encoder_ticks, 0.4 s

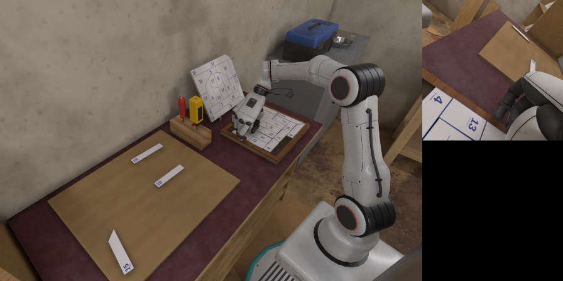R joints 23 27 89 1 102 -161, 564 -97 31, 2 1 -100, -11 99 0, 25, tips 24 34 155, 24 99 157, 9 62 105, -14 57 94, -31 56 84. Torso joints 408. Base. Camera 80 575 744, 54 -50 -67, -68 -74 1
2312,2350,3065,2057,3207,217,25,24,34,155,24,99,157,9,62,105,-14,57,94,-31,56,84,408,0,0,2048

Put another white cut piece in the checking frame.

2239,2276,3123,2099,3172,301,21,24,37,155,24,97,156,9,62,105,-14,57,94,-30,56,85,408,0,0,2048
